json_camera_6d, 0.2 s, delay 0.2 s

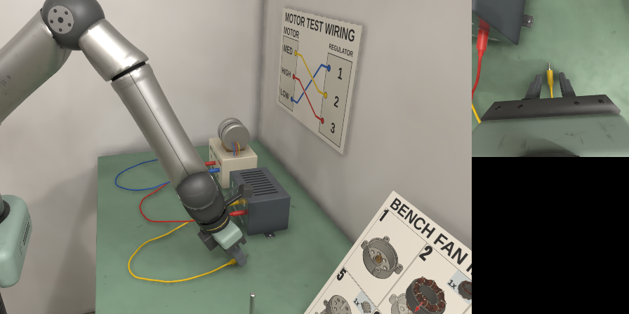R -1 220 887, 33 72 61, 55 37 -75, 35. Camera 606, 2 -90 -43
{"arm": {"position": [-0.001, 0.220, 0.887], "rotation": [0.765, -0.584, 0.271, 0.550, 0.374, -0.747], "gripper": 0.035}}

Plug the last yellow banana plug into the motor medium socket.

{"arm": {"position": [-0.001, 0.226, 0.890], "rotation": [0.766, -0.584, 0.270, 0.549, 0.374, -0.747], "gripper": 0.035}}
